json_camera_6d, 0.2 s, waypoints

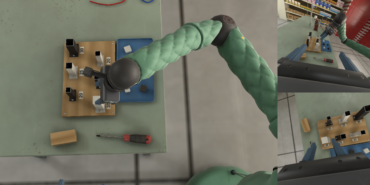R -132 2 1148, -44 26 86, -3 -96 28, 52. L -159 263 971, 13 -87 48, 99 7 -13, 110. Camera 2086, -3 -27 -96
{"right": {"position": [-0.132, 0.002, 1.148], "rotation": [-0.895, -0.098, -0.435, -0.031, -0.960, 0.279], "gripper": 0.052}, "left": {"position": [-0.159, 0.263, 0.971], "rotation": [-0.084, -0.491, -0.867, 0.989, 0.069, -0.134], "gripper": 0.110}}

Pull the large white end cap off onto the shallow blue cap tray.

{"right": {"position": [-0.139, 0.007, 1.162], "rotation": [-0.906, -0.087, -0.415, -0.031, -0.963, 0.269], "gripper": 0.052}, "left": {"position": [-0.158, 0.263, 0.970], "rotation": [-0.082, -0.491, -0.868, 0.989, 0.069, -0.133], "gripper": 0.110}}
